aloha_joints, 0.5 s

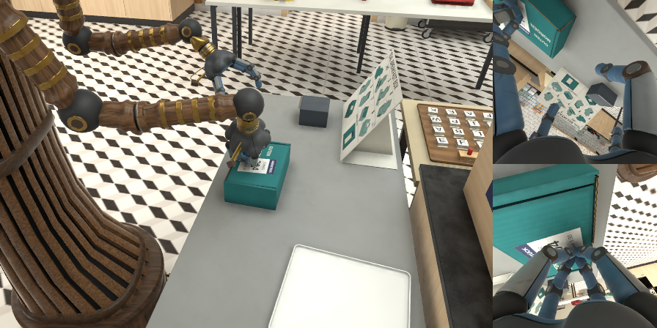R joints -33 18 30 81 17 -95 -105, 648 -13 99, -1 44 -90, -36 84 41, 1, tips 0 -9 178, 11 1 180, 0 12 180, -11 1 180. L joints -56 -20 53 115 30 -58 -16, 636 240 189, 67 -29 -69, -64 24 -73, 110, tips 0 65 179, 144 0 159, 0 -65 179, -146 0 157. Torso joints 564. Base. Camera 663 -1034 841, -2 80 -60, 100 2 0
[-0.976, -0.348, 0.930, 2.013, 0.519, -1.005, -0.279, 0.56, 0.000, 0.065, 0.179, 0.144, 0.000, 0.159, 0.000, -0.065, 0.179, -0.146, 0.000, 0.157, -0.575, 0.309, 0.525, 1.420, 0.303, -1.661, -1.841, 0.01, 0.000, -0.009, 0.178, 0.011, 0.001, 0.180, 0.000, 0.012, 0.180, -0.011, 0.001, 0.180, 0.564, 0.000, 0.000, 0.000]

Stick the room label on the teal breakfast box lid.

[-1.011, -0.310, 1.056, 1.995, 0.556, -1.109, -0.394, 0.57, 0.000, 0.065, 0.179, 0.147, 0.000, 0.157, 0.000, -0.065, 0.179, -0.146, 0.000, 0.158, -0.547, 0.408, 0.548, 1.285, 0.249, -1.631, -1.892, 0.00, 0.000, -0.002, 0.174, -0.004, 0.000, 0.171, 0.000, -0.002, 0.172, 0.003, 0.000, 0.171, 0.564, 0.000, 0.000, 0.000]
